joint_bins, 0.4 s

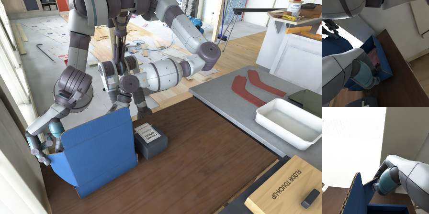R joints 32 23 13 119 -20 -107 85, 617 -567 231, 46 -13 -88, -20 -98 5, 0, tips 18 44 152, 25 70 154, 9 56 78. L joints 83 8 -98 106 34 -58 26, 483 -299 61, 24 5 -97, -20 98 0, 0, tips 22 -42 153, 25 -66 154, 9 -56 79. Torso joints 509. Base. Camera 1116 -518 736, -63 47 -61, 58 82 3

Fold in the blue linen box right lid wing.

128 128 125 128 122 125 136 0 128 128 128 128 128 128 128 128 128 128 128 128 128 128 128 128 0 128 128 128 128 128 128 128 128 128 128 128 128 128
